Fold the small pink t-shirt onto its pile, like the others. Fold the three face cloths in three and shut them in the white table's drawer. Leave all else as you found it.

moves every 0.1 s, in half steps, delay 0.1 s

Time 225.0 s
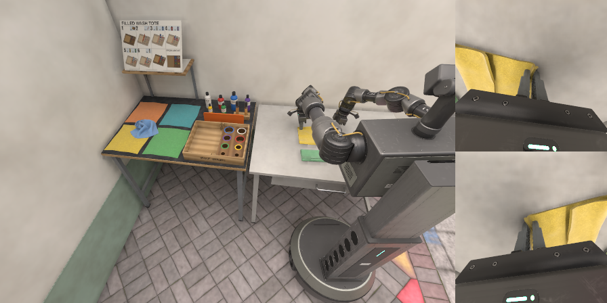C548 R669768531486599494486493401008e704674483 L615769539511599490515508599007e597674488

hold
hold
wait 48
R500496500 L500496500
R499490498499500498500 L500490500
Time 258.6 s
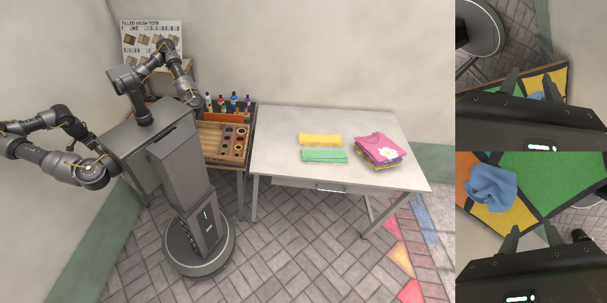C548 R358715513482598500575514436049e411629555 L310715455498598518423487563048e279628395

R474520539502508499497
R464528552501510497500
R459532560502512499500
R455534569500514500500
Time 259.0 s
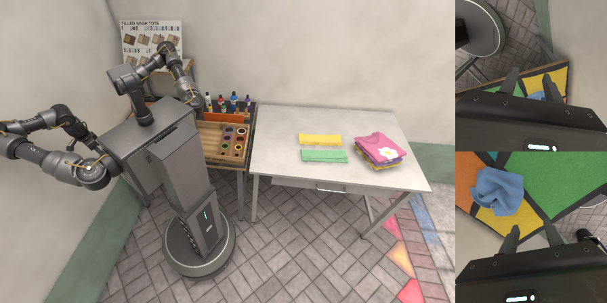C548 R352720522483599501572513431046e410634556 L310715455497598518423487563048e279628395

R453536573500514500500e484528500
R450538576502514499500e479522496
R447538578503516501496
R447538578503516501500
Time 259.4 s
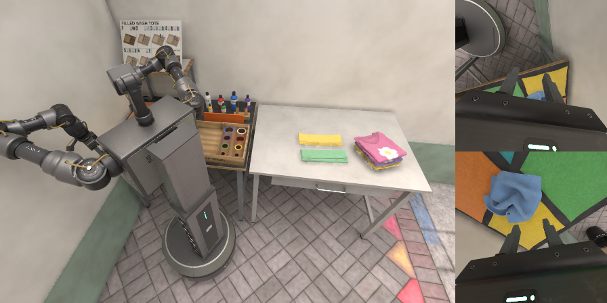C548 R342728537484599503564512424042e406640555 L310715455497598518423486563048e279628395

R450538576502516499500
R453536570502514499500
R456532566503512501500
R461526556503510501500
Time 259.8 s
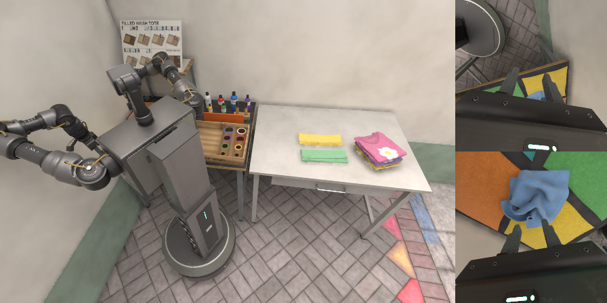C548 R332735552486599505556512418042e398647552 L310715455497598518423486563048e279628395

R468522545503510501497
R477516532503508501497
R485510521
R492504510
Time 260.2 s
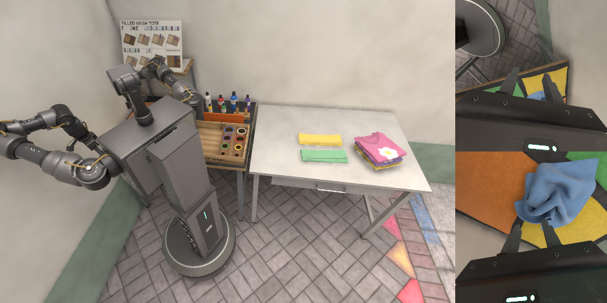C548 R326740561486599507551513415039e393651549 L310715455497598518423487563048e279628395

hold
R500500500
hold
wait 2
R499506505500498500500
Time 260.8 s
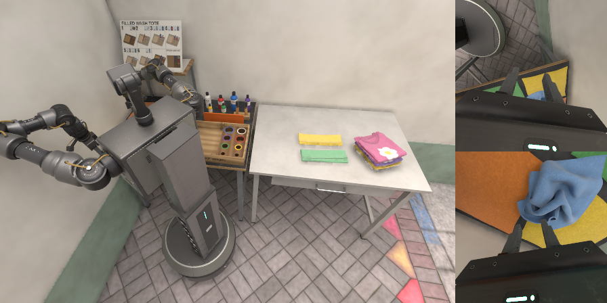C548 R325740562486599507551514415039e392651549 L310715455497598518423487563048e279628395

R496512512500494500496
R492522519499490498500
R488530523498486497492
R486538527498484497500
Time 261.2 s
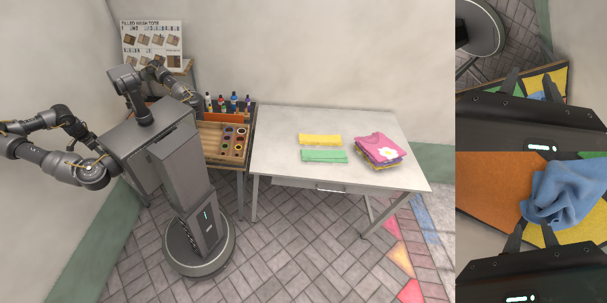C548 R324743565486599506555513418031e389655547 L310715455497598518423487563048e279628395

R488540526499486498500
R491538520499488498500
R492536514500490500500
R496532509500496500500
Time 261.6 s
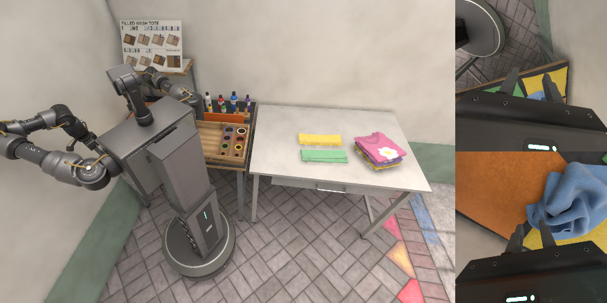C548 R321752570488599503564510424031e383662541 L310715455497598518423487563048e279628395

R499532503
R500530500499500498500
R501532497
R500528500
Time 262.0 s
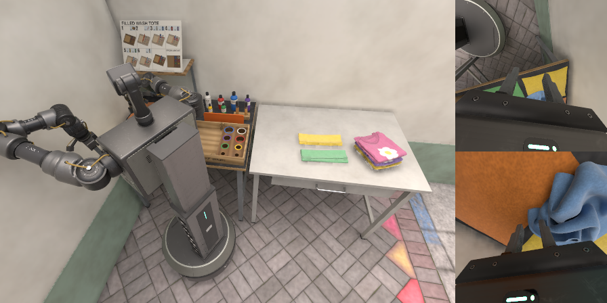C548 R321758570488599502565509424031e380668538 L310715455497598518423487563048e279628395

R502526499
R500518500500500500500
R500514500
R499514498
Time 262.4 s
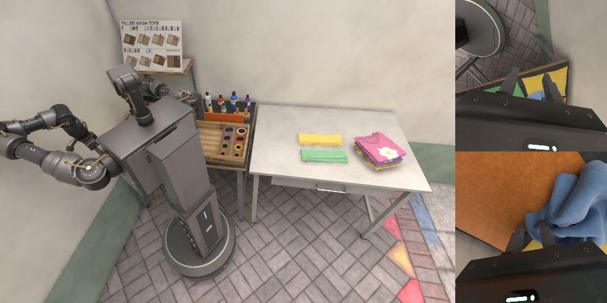C548 R321762570489599502565509424031e379671537 L311715455497598518423486563048e279628395

hold
hold
R501510497500500500494
R502506496500500500487
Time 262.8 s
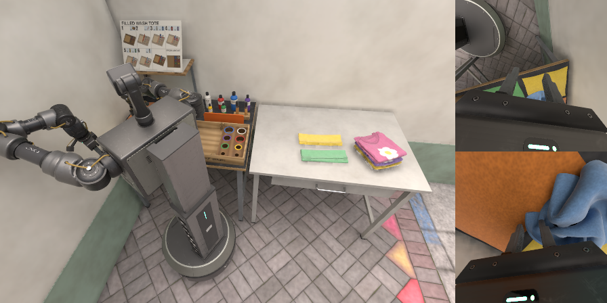C548 R321762570489599502565509424031e379671536 L311715455497598518423486563048e279628395

R504506495498500501500
R502504499498500501494
R503506498
R502504496499500498495
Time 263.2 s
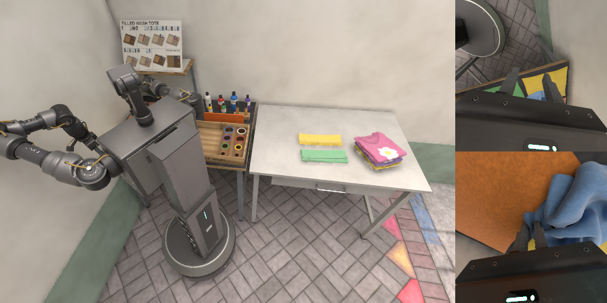C548 R322762569489599501565508424013e380670538 L310715455497598518423486563048e279628395

R504504495
R503506493497500499500
R504506495497500499500
hold
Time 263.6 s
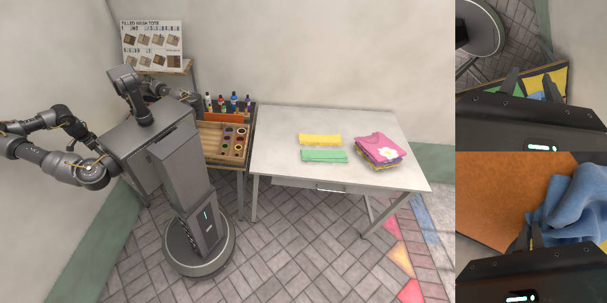C548 R322762569490599501565507424006e380670538 L310715455497598518423487563048e279628395

hold
R502506496499500498495
hold
hold
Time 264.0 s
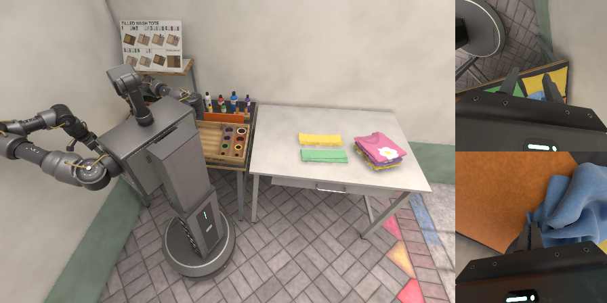C548 R322762569490600501565507424003e380670538 L310715455497598518423487563048e279628395

hold
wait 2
R501500497
R501490497
R502478499
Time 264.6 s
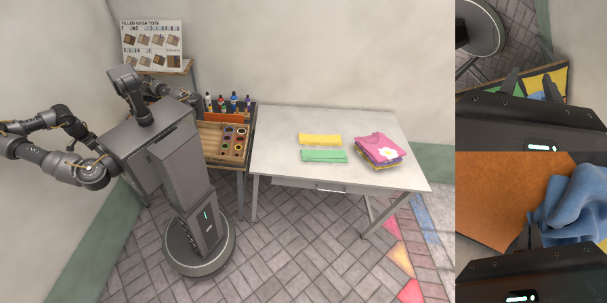C548 R323761568491600500565506424003e380670538 L310715455497598518423487563048e279628395

R502466499e511460514
R501456502501500502500e513460518
R503456501e514464515
R503456498
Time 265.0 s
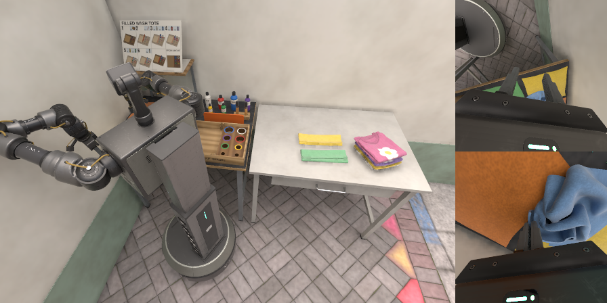C548 R323753568490599501565507424003e383662541 L310715455497598518423487563048e279628395

R504458495
R505456492
R507454489501500502500
R511450487
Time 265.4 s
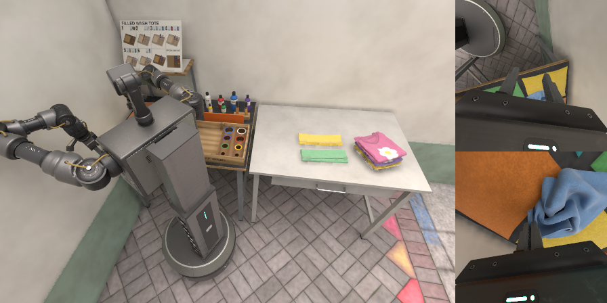C548 R323744567489599501565508424003e386654544 L310715455498598518423487563048e279628395

R514450485
R514450485498500501500
R515450482
R513450483498500501500
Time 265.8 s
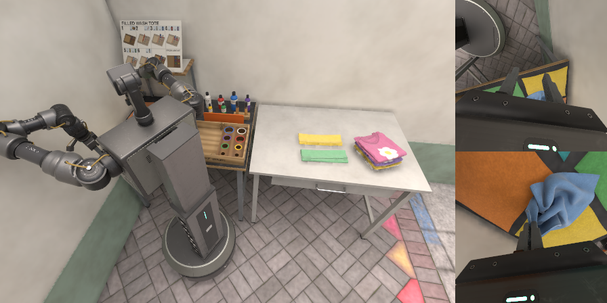C548 R326734564488599501564508424003e392646548 L310715455498598518423487563048e279628395

R513448483
R513444483499500503500
R515438482
R516432481e527450502
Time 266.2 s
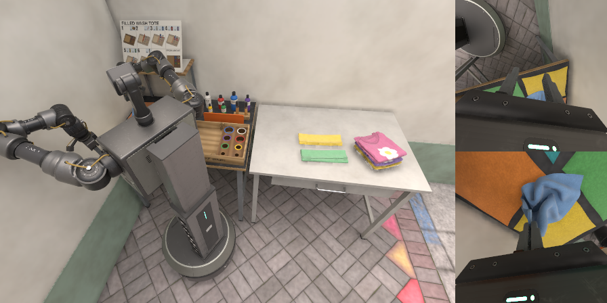C548 R329722560487599501564509424003e398639550 L310715455498598518423487563048e279628395

R515428479500500500500
R515424479501500502500
R515426479
R515436482e521452492
